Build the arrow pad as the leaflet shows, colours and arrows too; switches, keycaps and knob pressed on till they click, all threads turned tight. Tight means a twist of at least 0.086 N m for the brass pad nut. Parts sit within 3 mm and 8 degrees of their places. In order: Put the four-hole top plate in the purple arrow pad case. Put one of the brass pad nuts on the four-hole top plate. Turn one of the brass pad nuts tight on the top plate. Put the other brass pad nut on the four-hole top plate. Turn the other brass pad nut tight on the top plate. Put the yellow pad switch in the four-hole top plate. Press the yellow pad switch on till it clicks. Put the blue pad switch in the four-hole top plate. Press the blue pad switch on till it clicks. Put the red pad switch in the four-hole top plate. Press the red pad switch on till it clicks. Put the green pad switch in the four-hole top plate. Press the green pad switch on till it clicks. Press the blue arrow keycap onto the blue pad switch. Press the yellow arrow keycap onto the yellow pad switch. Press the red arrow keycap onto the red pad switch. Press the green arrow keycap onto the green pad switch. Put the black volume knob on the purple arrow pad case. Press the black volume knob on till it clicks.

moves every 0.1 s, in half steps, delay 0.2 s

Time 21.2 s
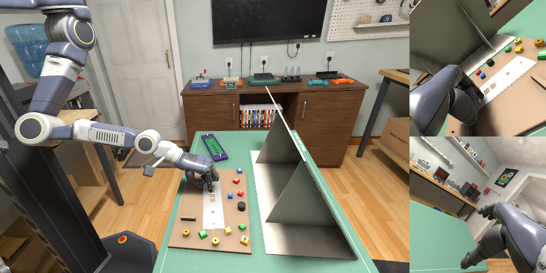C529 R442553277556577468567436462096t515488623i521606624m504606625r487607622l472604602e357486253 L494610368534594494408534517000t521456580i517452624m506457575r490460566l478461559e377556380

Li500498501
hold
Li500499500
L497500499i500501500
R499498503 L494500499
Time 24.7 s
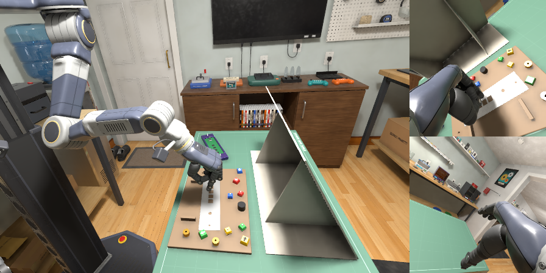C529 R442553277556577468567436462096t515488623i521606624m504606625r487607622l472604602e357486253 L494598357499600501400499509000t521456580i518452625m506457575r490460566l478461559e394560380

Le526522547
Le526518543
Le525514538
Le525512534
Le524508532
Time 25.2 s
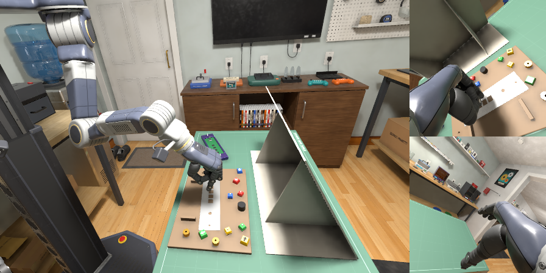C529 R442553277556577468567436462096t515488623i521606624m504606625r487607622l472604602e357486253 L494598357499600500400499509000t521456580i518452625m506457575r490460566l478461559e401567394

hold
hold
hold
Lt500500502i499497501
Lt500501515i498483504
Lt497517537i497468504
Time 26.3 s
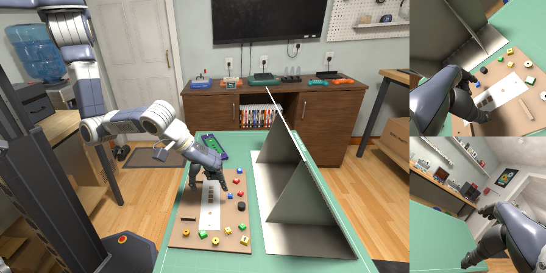C529 R442553277556577468567436462096t515488623i521606624m504606625r487607622l472604602e357486253 L494598357499600500400499509057t516501626i515402626m506457575r490460566l478461559e405569400

hold
hold
hold
L500510500t500492501i500503501
L501520497500498500500t500485501i500512501
L501524497500496500500t500485498i500512501
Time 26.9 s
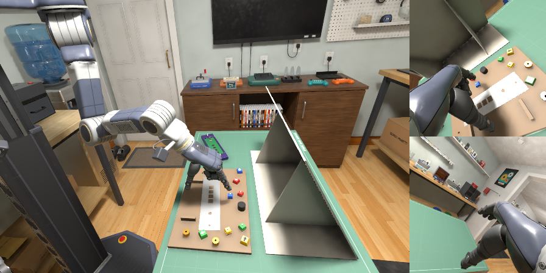C529 R442553277556577468567436462096t515488623i521606624m504606625r487607622l472604602e357486253 L494598357499600500400499509071t515512623i515396624m506457575r490460566l479461559e405569400

L502522496500496500500t499487493i500511497
Lt500493493i500510488
L498502501t500497495i500505493
Lt500498495i500503493
L499500503t500495497i500502502m500500499r500500499
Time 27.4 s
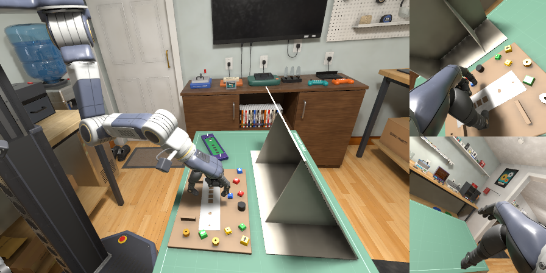C529 R442553277556577468567436462096t515488623i521606624m504606625r487607622l472604602e357486253 L495603356498600500400498507040t515491618i515416618m506457575r490460566l479461559e405569400

Lt500499498i500501499r500500499
L499508503t500500499i500500498r500499500
L499516503r500500501
L499526503m500500501
L499532503
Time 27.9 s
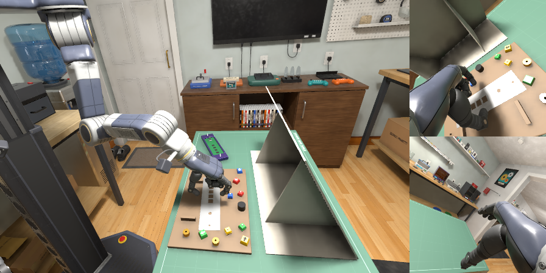C529 R442553277556577468567436462096t515488623i521606624m504606625r487607622l472604602e357486253 L495605356498600500400498507037t515489614i515418615m506457574r490460566l479461559e405569401

L499528503497500499500
L499522503
L499516503
L498512501
L497514502
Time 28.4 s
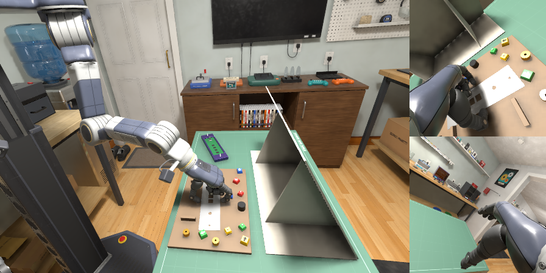C529 R442553277556577468567436462096t515488623i521606624m504606625r487607622l472604602e357486253 L495612356499600499400499507037t515489614i515417614m506457575r490460567l479461559e404570402

L498518504
L498520504
hold
Li501500501
L498520504
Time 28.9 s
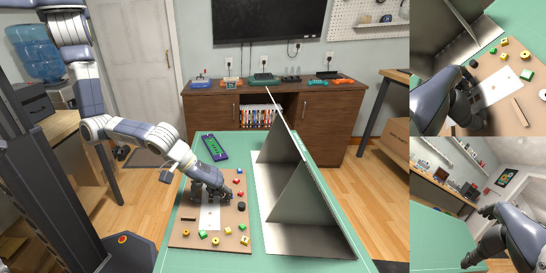C529 R442552277556577468567436462096t515488623i521606624m504606625r487607622l472604602e357486253 L495612356499600499400499507037t515489613i514417613m506457575r490460567l479461559e404570402

hold
L498520504
Lt501496496i502505495
Lt501494494
Li501506495
Lt501495498i500505499
Li500503500m500500499r500500499
Lt501491499i501509499m500500497r500500497l500499498
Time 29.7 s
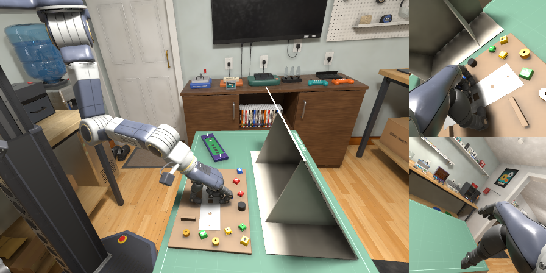C529 R442553277556577468567436462096t515488623i521606624m504606625r487607622l472604602e357486253 L495614356499600499400499507032t515485607i516421608m506457575r490460567l479461559e404570402

Lt501485497i502514496l501500497
Lt501484497i502516496m500500497r500500497l501500497
Lm500500497r500500497l501499497
Lm500500497r500500497l501500498
Lm500500497r500500497l500500498
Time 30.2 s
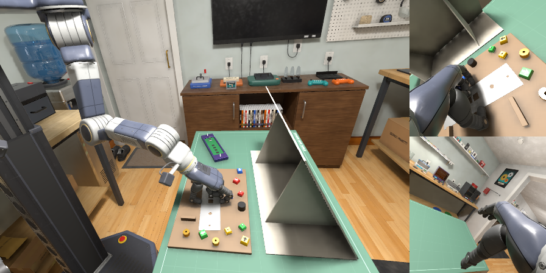C529 R442552277556577468567436462096t515488623i521606624m504606625r487607622l472604602e357486253 L495614356499600499400499507031t515485608i516421608m506457572r490460563l479461557e404570403

Lm500500497r500500497l500500498
hold
Lm500500497r500499497l500499498
hold
Lm501500497
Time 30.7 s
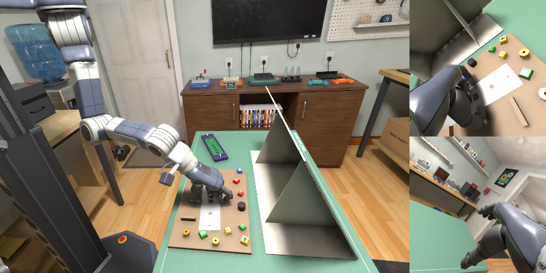C529 R442552277556577468567436462096t515488623i521606624m504606625r487607622l472604602e357486253 L495614356499600499400499507031t515485608i516421608m506456567r490460559l479460553e404570403

L501506504m500499498r499499499l500499499
hold
L501504504
L498502504t501483496r500498499
hold
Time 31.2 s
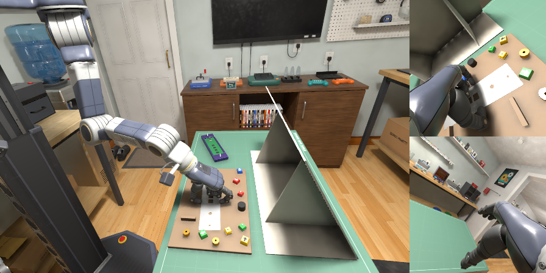C529 R442553277556577468567436462096t515488623i521606624m504606625r487607622l472604602e357486253 L495614356499600499400499507032t515485608i516421608m506456563r490459557l478459551e404570403

L499500503
hold
L501498504
L499496503
L499490503
L499484503
L498472504500502500500
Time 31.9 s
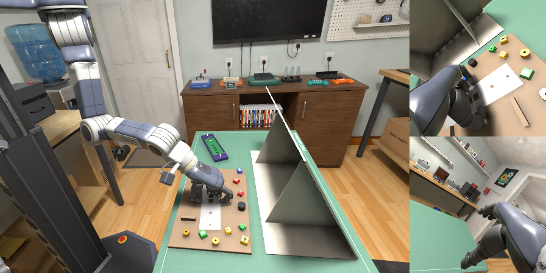C529 R442553277556577468567436462096t515488623i521606624m504606625r487607622l472604602e357486253 L495613356498600499400498507032t515485609i516421609m506455563r490457556l478459551e404570403

L497462507500506500500
L500462519500516500500
L503468534500530500500
L501476549500548500500
L502486561500562500500
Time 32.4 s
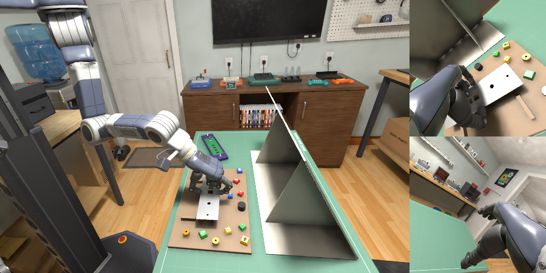C529 R442553277556577468567436462096t515488623i521606624m504606625r487607622l472604602e357486253 L495605359498600500401499516032t515485609i516421609m506455563r490457556l478459551e404570403

L502492568500568500500
L503492570500568500500
L504490567500568500500
L505490566500570500500
L504490567500570500500
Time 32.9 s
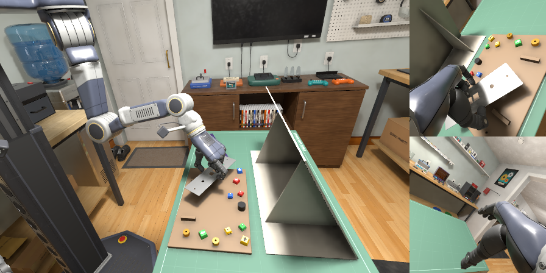C529 R442552277556577468567436462096t515488623i521606624m504606625r487607622l472604602e357486253 L496602375498600501426498568032t515485609i516421609m506455563r490457556l478459551e406571409

L504490567500570500500
L504492567500570500500
L502492568500570500500
L502490568500568500500
L502490565501564502500
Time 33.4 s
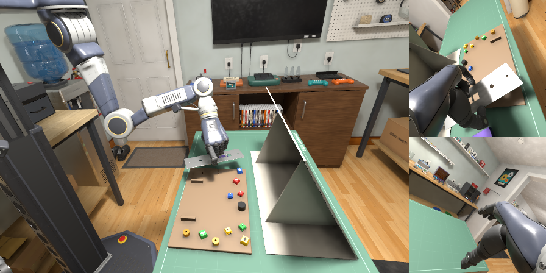C529 R442553277556577468567436462096t515488623i521606624m504606625r487607622l472604602e357486253 L497599393500600501483499599032t515485609i516421609m506455563r490457556l478459551e422567407

L501492549501550502500
L500494533500536500500
L502494525502528499500e522492541
L502496525502526499500e515496569
L499498527500526500500e512494580
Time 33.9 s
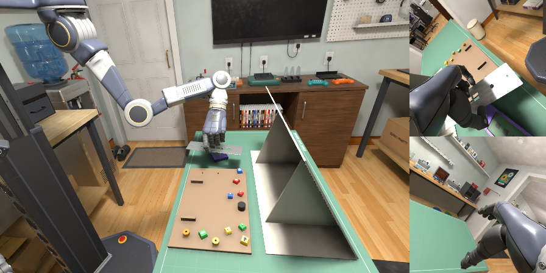C529 R442553278556577468567436462096t515488623i521606624m504606625r487607622l472604602e357486253 L498597407500600501531499595032t515485609i516421609m506455563r490457556l478459551e438561413

L499496532500530500500e517484584
L500496536500538500500e525472584
L499496539500540500500e528464579
L499494546500546500500e532452577
L500492555500556500500e539436577
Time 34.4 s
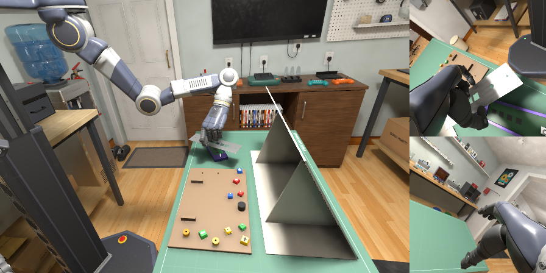C529 R442552278556577468567436462096t515488623i521606624m504606625r487607622l472604602e357486253 L498596415501600502558498582032t515485609i516421609m506455563r490457556l478459551e442558434

L500492562500562500500e542428568
L501492564501562502500e540428553
L500492555499554503500e532438534
L498494537498538501500t500484495i503516495e520456520
L499496520500524500500e511474509
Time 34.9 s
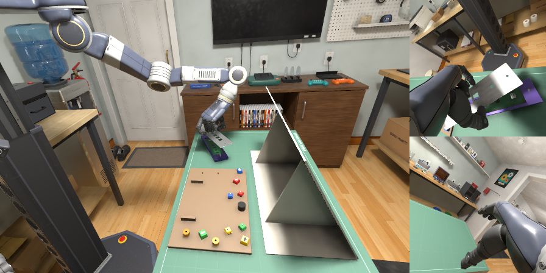C529 R442553278556577468567436462096t515488623i521606624m504606625r487607622l472604602e357486253 L499595431501600501591498541032t515485609i516421609m506455563r490457556l478459551e451541453

hold
hold
L497498499
hold
hold
hold
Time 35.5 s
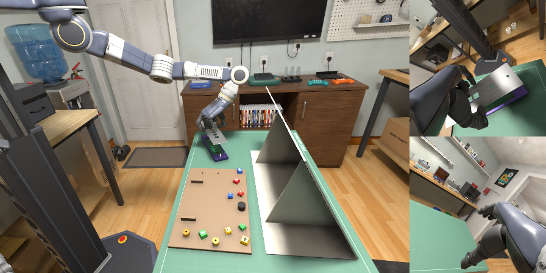C529 R442552278556577468567436462096t515488623i521606624m504606625r487607622l472604602e357486253 L499594435501600501596499527031t515484609i517421609m506455563r490457556l478459551e454535456

L496498498
hold
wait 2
L497508499
L497520499499500498500e502498499
L497536502e502496499
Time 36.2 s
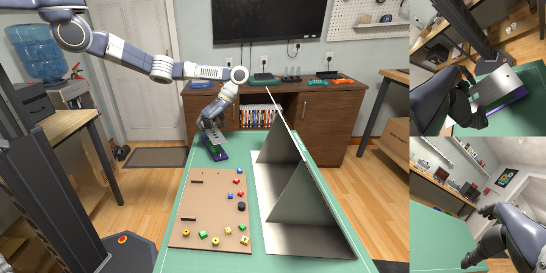C529 R442552278556577468567436462096t515488623i521606624m504606625r487607622l472604602e357486253 L499594434501600501596499527031t515484609i517421609m506455563r490457556l478459551e454535456

L498544504498500497500e503502493
L498544501
L497538499
L497528499499500498500
L498518501
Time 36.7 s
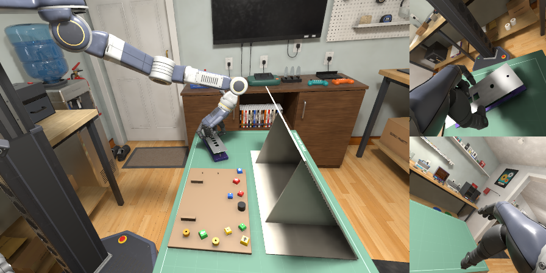C529 R442552278556577468567436462096t515488623i521606624m504606625r487607622l472604602e357486253 L499605434502600500596498527031t515484609i517421609m506455563r490457556l478459551e454536455

L498510501
L497508499
L497508499
L497508499
L498508501
